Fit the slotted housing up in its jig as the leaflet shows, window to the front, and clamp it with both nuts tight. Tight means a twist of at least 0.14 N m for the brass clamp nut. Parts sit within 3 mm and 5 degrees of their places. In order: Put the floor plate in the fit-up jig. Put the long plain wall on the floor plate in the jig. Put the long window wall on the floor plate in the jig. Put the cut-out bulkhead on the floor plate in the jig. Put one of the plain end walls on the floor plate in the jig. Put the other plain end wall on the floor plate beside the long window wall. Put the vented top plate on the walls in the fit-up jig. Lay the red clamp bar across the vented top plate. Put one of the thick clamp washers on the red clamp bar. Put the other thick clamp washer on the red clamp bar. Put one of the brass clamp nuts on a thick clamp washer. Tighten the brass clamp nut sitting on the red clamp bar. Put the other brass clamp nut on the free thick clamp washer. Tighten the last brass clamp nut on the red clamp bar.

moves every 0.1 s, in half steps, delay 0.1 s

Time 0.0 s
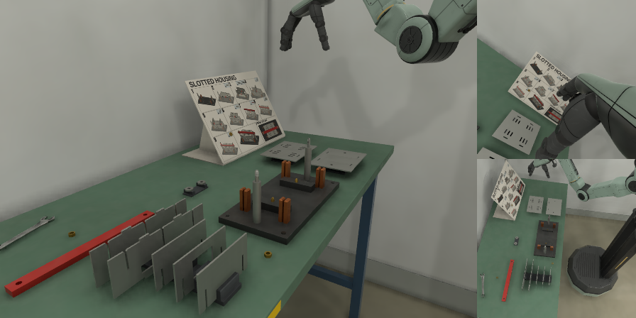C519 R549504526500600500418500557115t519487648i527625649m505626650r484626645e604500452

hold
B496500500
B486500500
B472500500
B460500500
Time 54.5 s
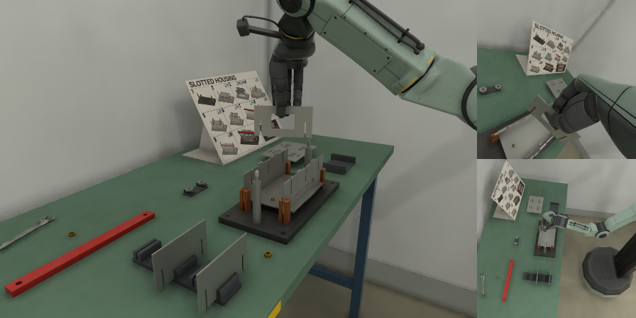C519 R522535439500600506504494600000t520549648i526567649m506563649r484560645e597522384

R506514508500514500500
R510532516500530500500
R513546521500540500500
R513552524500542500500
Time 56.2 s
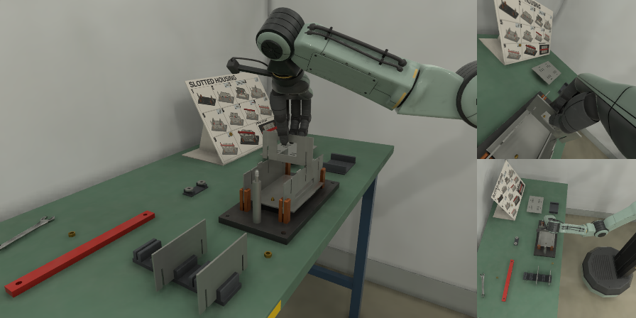C519 R526555444502600506537494593000t520549648i526567649m506563649r484560645e597521386

R500540500
R501540499i501486494r500499500
R500540500
R500536500
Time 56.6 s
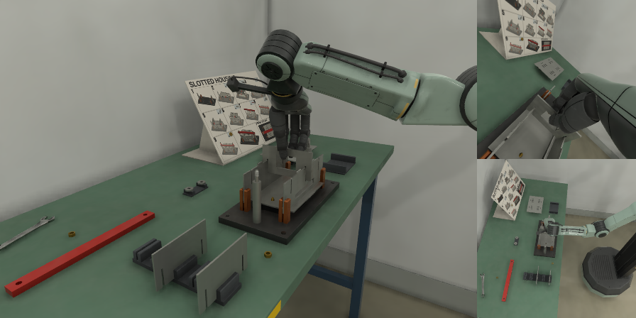C519 R526565444502600506537494593000t520549648i528567649m506563650r484560646e599522385

R500532500i499487495r500499499
R500524500501498501500
R500516500
R500508500
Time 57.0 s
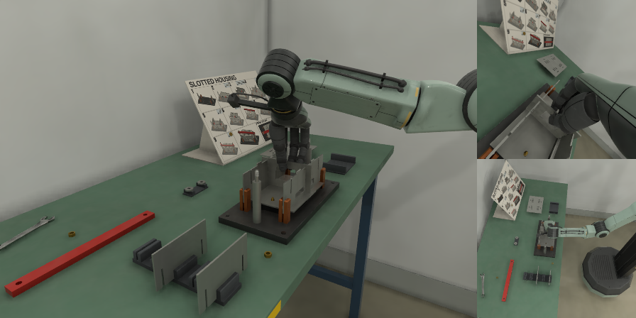C519 R526570444501600506537494593000t520549648i529567650m506563650r484560645e600523385

R500502500
hold
Rt500522491
R500500500t500517493i499490496m500494497
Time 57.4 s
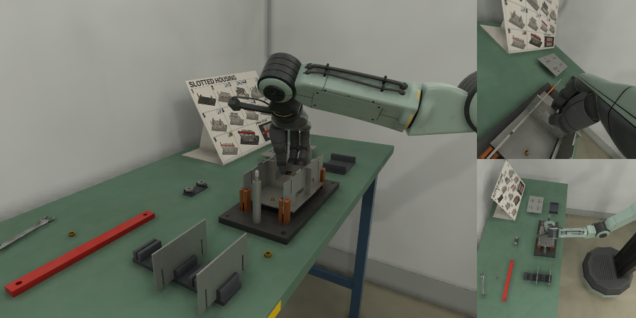C519 R526571444501600506537494593001t520547649i529569650m505565650r484561645e600523385

Rt500506498i500497499m500498499
Rt500499500i500501500m500501500r500501500
hold
Ri500501500m500501500r500501500
Rt500499500m500501500r500502500
Rt500497500i500503500m500503500r500504500
Rt500493500i500506500m500507500r500508500
Rt499494500i499505500r500510500
Ri499502500
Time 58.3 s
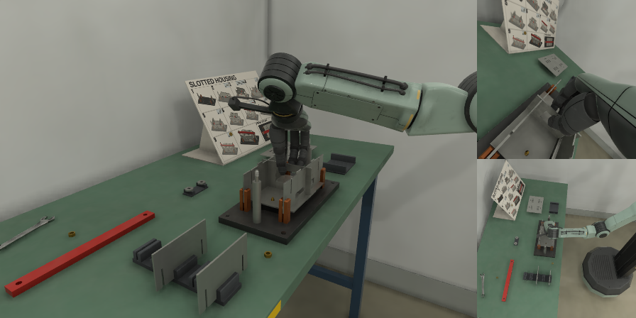C519 R526571444501600506537494593012t520541649i528574650m505571650r484569645e600524385

R500496500i499499500
R500480500i499498500
R500462500
R500454500i500499500
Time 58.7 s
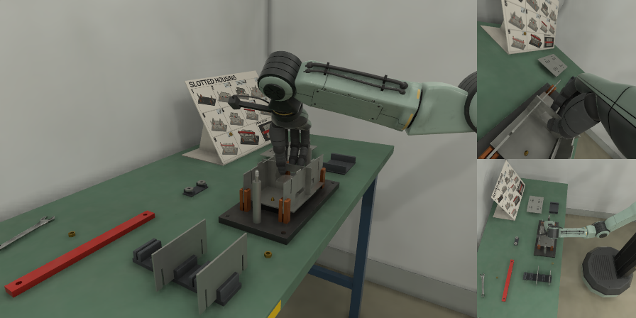C519 R526568444501600506537494593013t519540648i527573650m505572650r484573645e599523385

R500458500
R500474500
hold
hold
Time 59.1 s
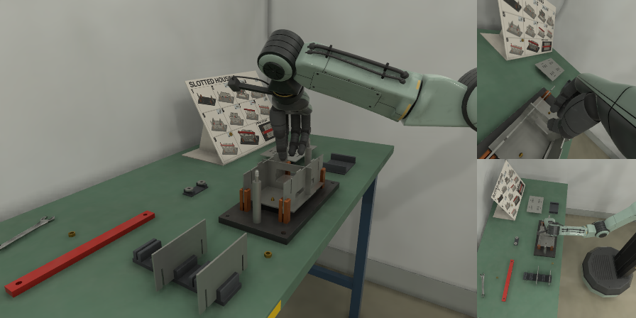C519 R526561444501600506537494593013t519540649i527573650m505572650r484573645e599522385

hold
R489494483500490500500t500497500i500502500m500502500r500502500
R472486463500478500500
R456480442500464500500t500498500m500502500
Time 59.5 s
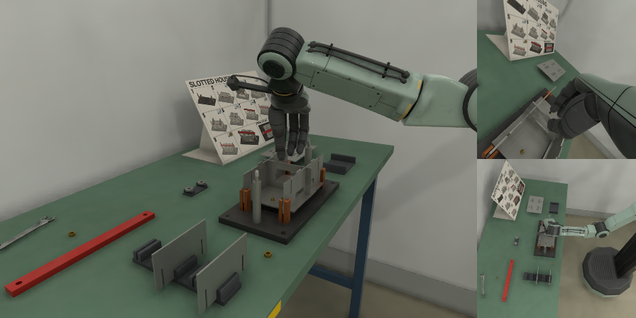C519 R522559439500600506526494596017t519538649i527574650m505574650r484575645e598523383

R446476427500454500500
R442476419499450499500
R439478419499448499500
R439482419500446500500
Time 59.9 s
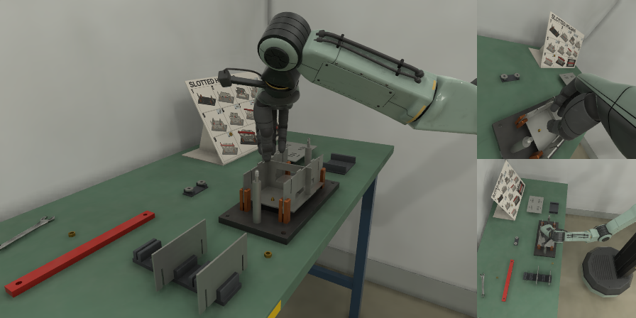C519 R510554424500600506492494600018t519538648i527575650m505575650r484575645e598524376

R438488418499446501500
R438496418499448501500
R438500418499448501500
R438508418499448501500
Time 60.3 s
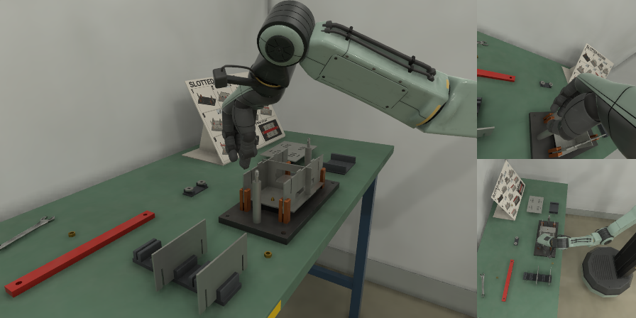C519 R496553405498600505454494588018t519538649i527575650m505575650r484575645e597524370

R438516418499446501500
R439524419499446501500
R439530419499448501500
R441536424499450501500
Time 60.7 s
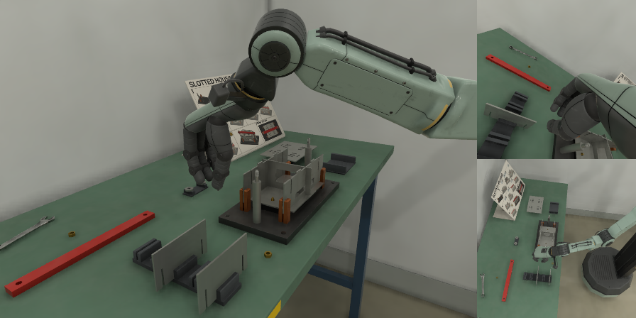C519 R483558387497600504423495563018t519538649i527575650m505575650r484575645e595522366

R446542429497454503500
R462544451497468503500
R479540473497482503500
R493526490497492503500
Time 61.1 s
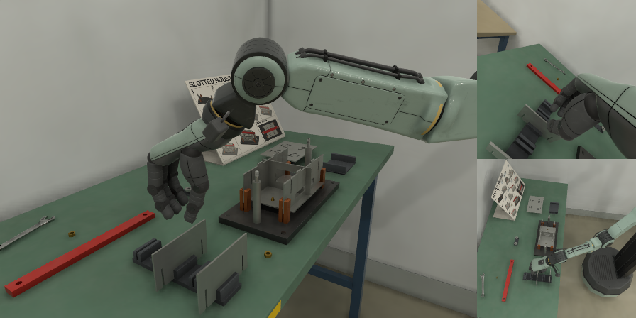C519 R474567376496600503409495541018t519538649i527575650m505575650r484575645e591518365

hold
R501502501
hold
R500502500500500500500
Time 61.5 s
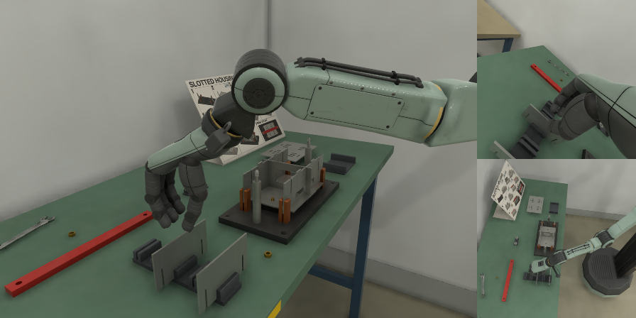C519 R474568376495600502409495541018t519538649i527575650m505575650r484575645e592519365

hold
R499510501
R500528503
R500542503
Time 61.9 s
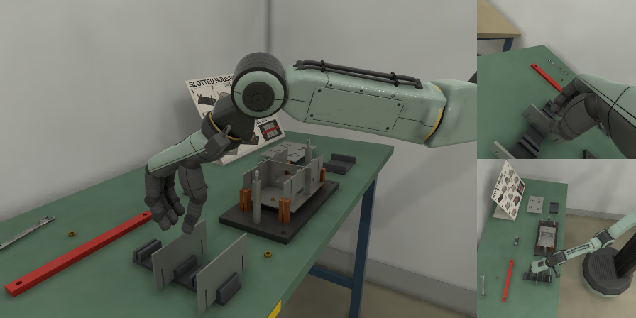C519 R474571376495600502409495540018t519538649i527575650m505575650r484575645e592519365

R500546500
R500536500
hold
hold
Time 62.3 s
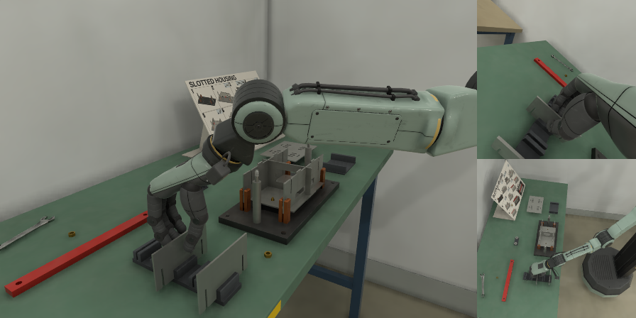C519 R474578376495600502409495540018t519538649i527575650m505575650r484575645e592519365

hold
hold
Rt500503500i500496500m500496500r500497500
Rt500505500i500495500m500495500r500495500
R500500500i500495500m500495500
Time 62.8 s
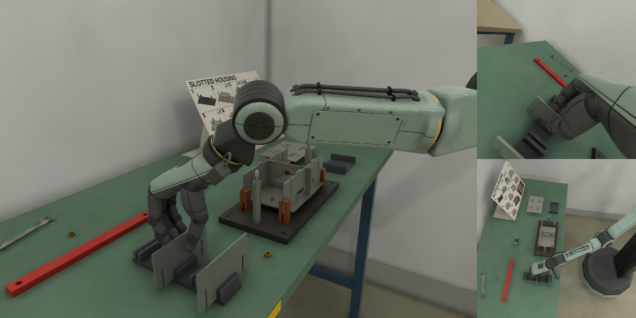C519 R474578376495600502409495540014t519539649i527573650m505573650r484573645e592519365

Rt500504500i500494500m500495500r500495500
Rt500504500i500494500m500495500r500495500
Rt500504500i500494500m500495500r500495500
Rt500504500i500499500m500495500r500495500
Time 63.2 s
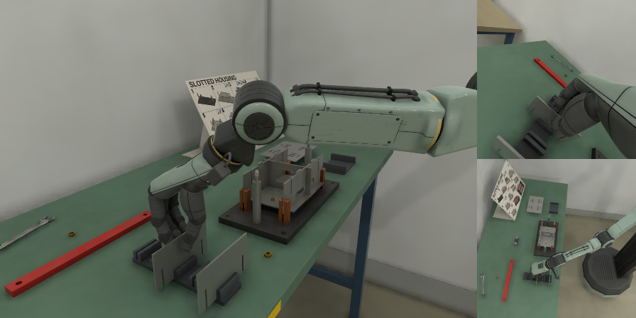C519 R474578376495600502409495540002t519544649i527566651m505565650r484566645e592519365

Rt500504498i500496498m500499499r500494500
Rt501513495i499491496m500498498
Rt503522491i499485494m500496497
Rt503523491i499484494m500495497
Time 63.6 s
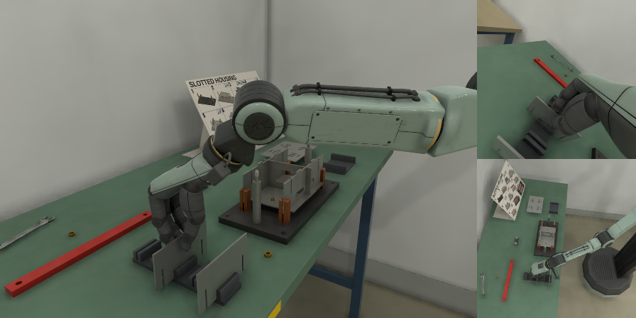C519 R474578376495600502409495541000t520547648i527565650m505563649r483560645e592519365

Rr500499500
R501488501501498499500i499483493m501495497r501496498
R504470504501496499500
R513450516500486500500t502522491
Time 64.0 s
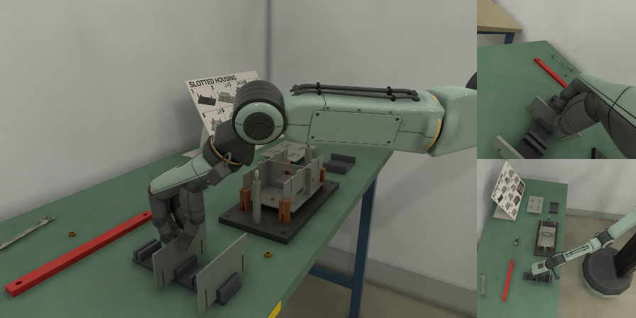C519 R474575376495600503408495539000t520547648i528565650m506563648r484559645e592519365

R528436531500472500500
R540434545500460500500
R545442554499454499500
R547448558499452499500
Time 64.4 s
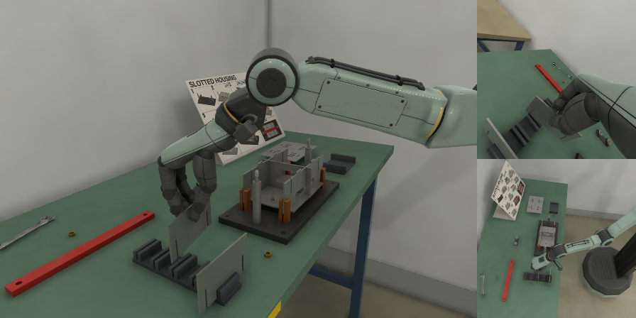C519 R480564383495600502402494518000t520547648i528565650m506562648r484559645e598525373

R547450558499450499500
R547452558499448499500
R548452557499448499500
R548452557499450499500
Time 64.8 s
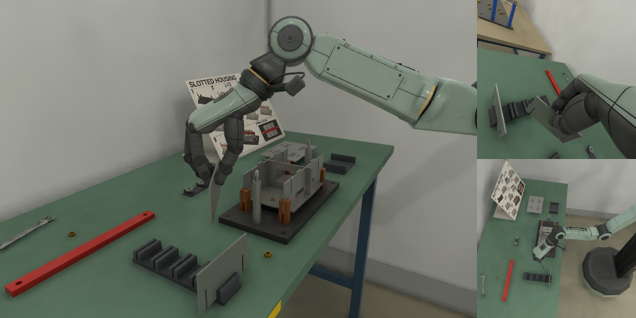C519 R492552397494600500403494475000t520547648i528565650m506562648r484559645e601524385

R548454559499450499500
R548460559499450499500
R547464558499448499500
R547472558497448497500
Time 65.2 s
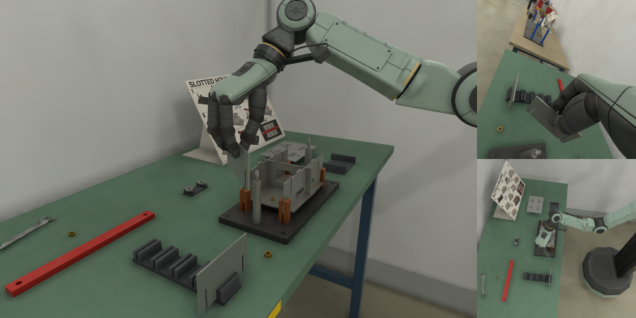C519 R502544409495600498419494441000t520547648i528565650m506562648r484559645e599518397

R548482559497450497500
R550500558500450497500
R548520557500452497500
R541534549499458499500
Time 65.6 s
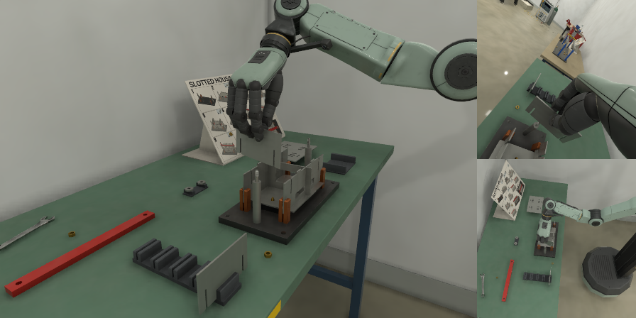C519 R512543420496600496443495418000t520547648i528565650m506562648r484559645e597509408

R528538534499472499500
R514530517501486499500m500496499r500498499
R507514504501494499500
hold
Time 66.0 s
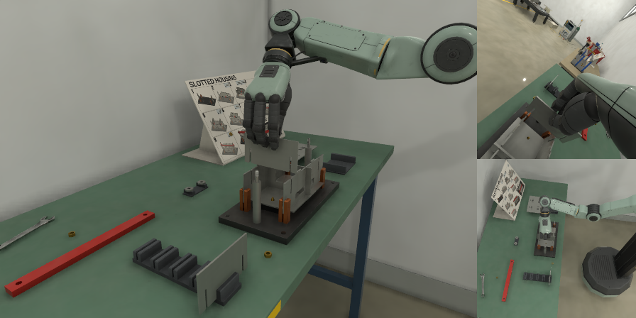C519 R517551427498600495459494409000t520547648i528565650m506563649r484559645e597506412

hold
hold
R499504499
R497508497497502500500
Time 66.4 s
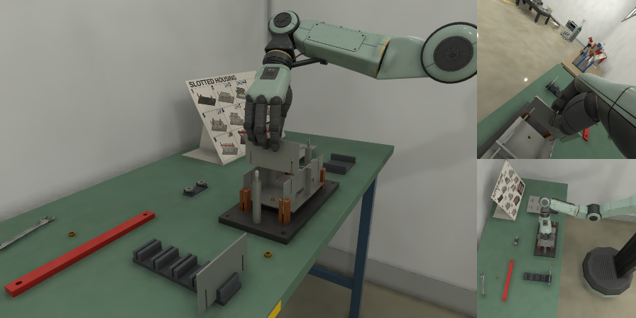C519 R517551427498600495459495409000t520547648i528565650m506562649r484559645e596506412

hold
R500502500
R501514501
R501530501
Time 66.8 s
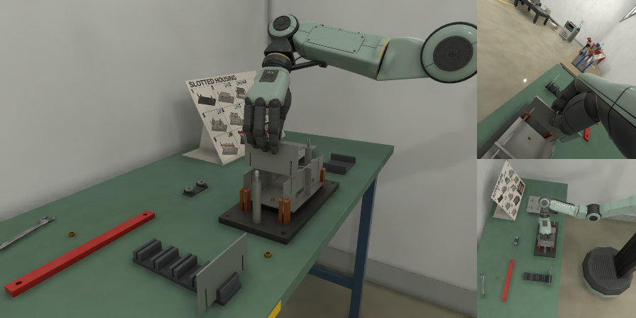C519 R517553426498600494458494409000t520547648i528565650m506562649r484559645e597506412

R500538500
R500540500
R501540499
R500540500
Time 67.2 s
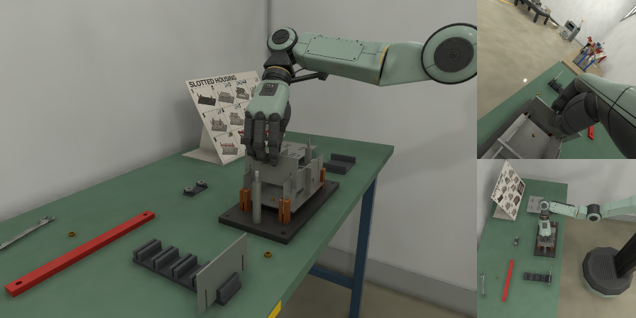C519 R517563426498600494458493409000t520547648i528565650m506562649r484559645e597506412

R500536500
R500530500
R500522500
R500516500t501522492m500496498
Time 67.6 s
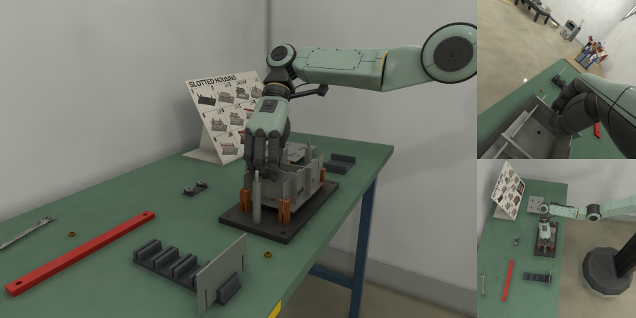C519 R517569426498600493458493409000t520547648i528565650m506562649r484559645e596506412

hold
hold
hold
hold
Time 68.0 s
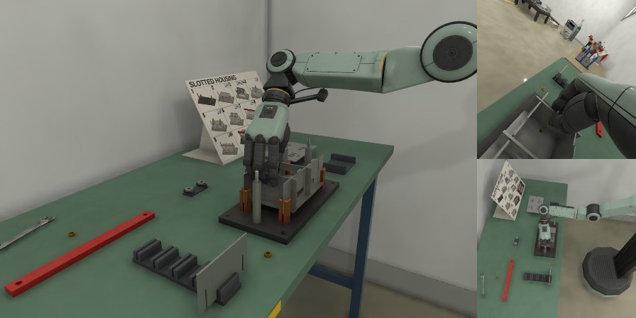C519 R517571426498600494458494409000t520547648i528565650m505563649r483560645e596506412

R500500500t500511496i499491497m500498499r500499499
Rt500500499i500499500m500499500r500499500
Rt500499500i500501500m500501500r500501500
hold
Rt500501500i500501500m500501500r500502500
Rt500499500i500501500m500502500r500502500
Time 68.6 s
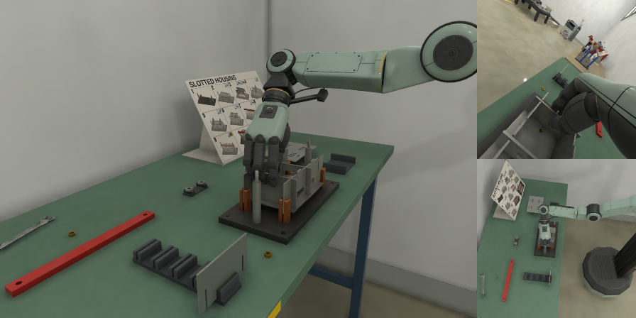C519 R517571427498600494458494409001t520545649i528567651m505564649r483561645e596506412

Rt500495500i500505500m500505500r500505500
Rt500493500i500507499m500507500r500509500
Rt500496500i500505499m500508501r500510500
Ri500502499m500508501
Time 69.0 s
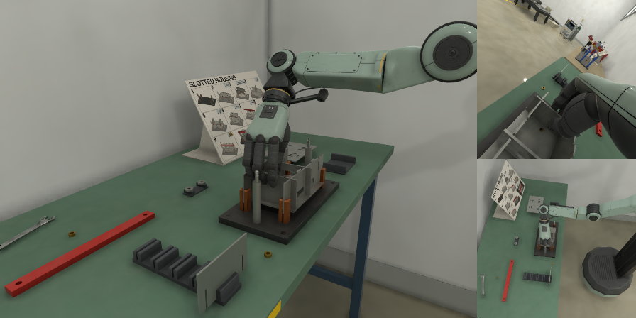C519 R517571427498600494458493409012t520539649i528573650m505568649r483571645e597506412

Rt500501500m500508501
Ri500499500m500508501
R499488493m500508502
R499470493m500508502
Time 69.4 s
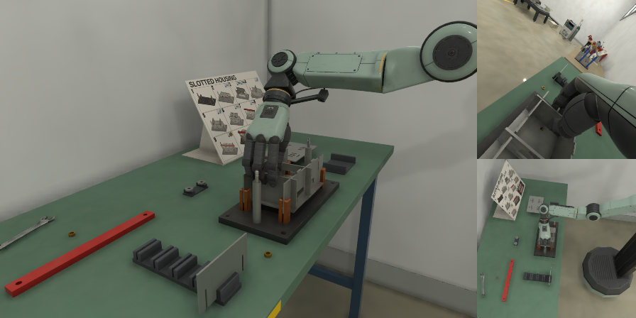C519 R517570427498600493458493410013t520540649i528572650m505572649r483573645e597506412

R499458493m500507502
R500454497m500501501
R500466500m500496500
R501484501m500495499
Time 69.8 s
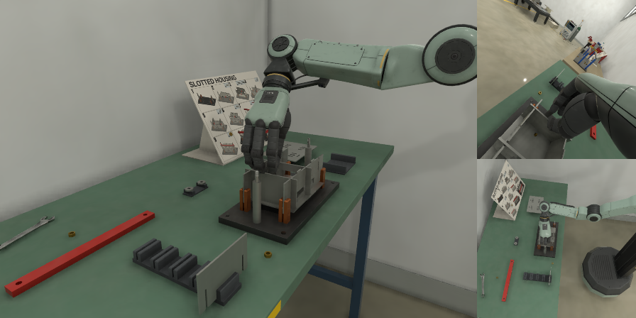C519 R517561426498600494458494409014t520540649i528572650m505575650r483573645e597507411

Rm500496499
hold
hold
R493486484500514500500t500497500i500503500m500502500r500502500
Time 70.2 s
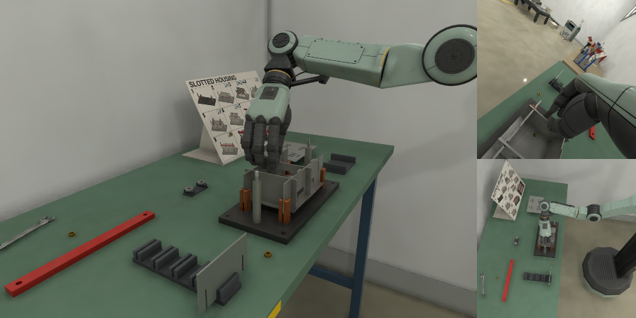C519 R517561426498600494458494409013t520540649i528572650m505572650r483573645e597507411

R486472469500528500500
R483468455500534500500
R480468446500540500500
R479474439500546500500
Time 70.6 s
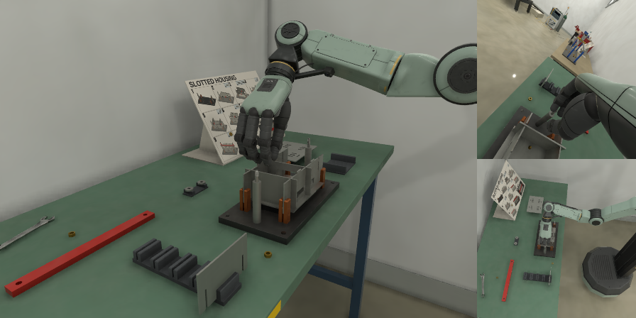C519 R513554418497600495437494423018t520537649i528575650m505574650r483575645e602517404

R476480434500550500500
R474486429500552500500
R473494428500550500500
R472504424500550500500
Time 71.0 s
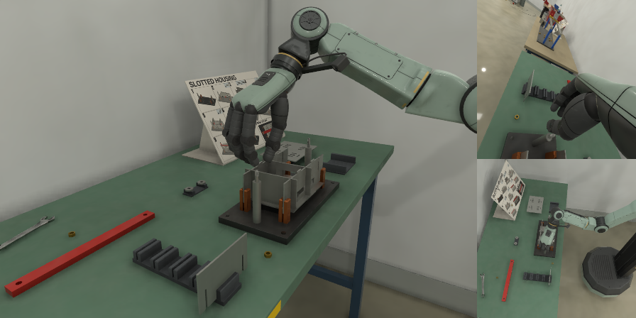C519 R508551403496600497412495452018t520537649i528575650m505574650r483575645e607528391

R472510424501552501500
R472516424501552501500
R470522422500552500500
R469528421500552500500
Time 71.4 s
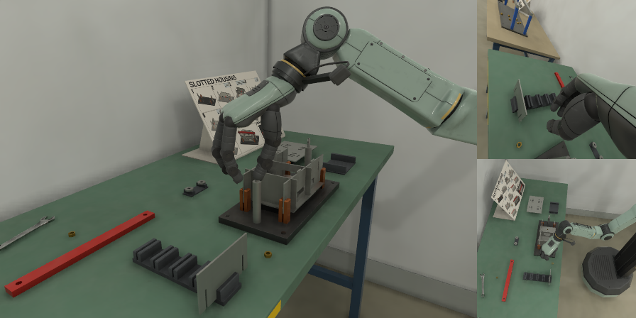C519 R501554386495600498401495490018t520537649i528575650m505574650r483575645e610533377

R469528421501552501500
R472532421501550501500
R470538422503550500500
R474542438503540500500
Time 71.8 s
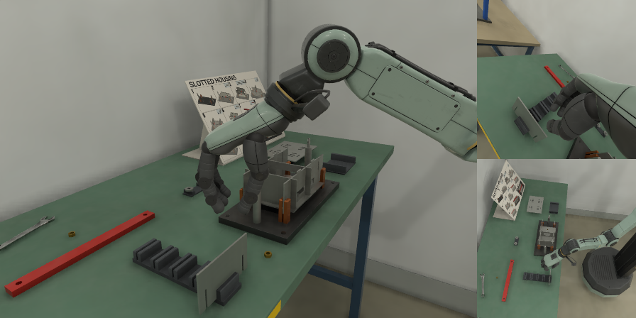C519 R495561369495600501404495529018t520537649i528575650m505574650r483575645e609534364

R484542459501526501500
R493532482500512500500
R499514496500504500500
hold
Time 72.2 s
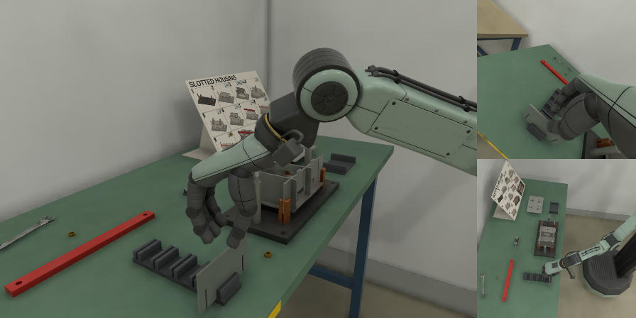C519 R492568364495600502409495541018t520537649i528575650m505574650r483575645e608533360

hold
R500504500
R500520500
R500538500
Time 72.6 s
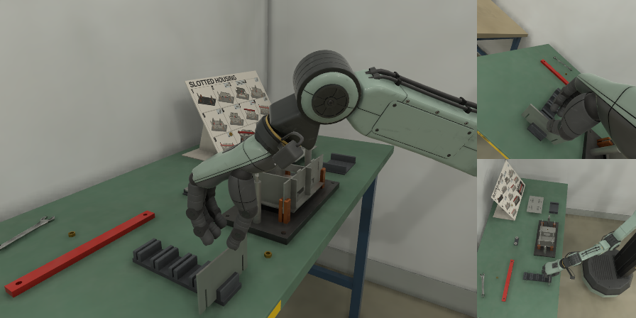C519 R492570363495600502409495541018t520537649i528575650m505574650r483575645e608533360

R500546500
R500542500
R501526499
hold
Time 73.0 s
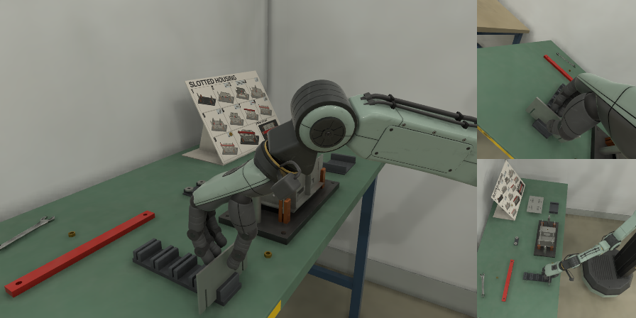C519 R492578363495600502409495541018t520537649i528575650m505574650r483575645e610534360

hold
hold
Rt500502500m500498500r500499500
Rt500505500i500496500m500495500r500496500
hold
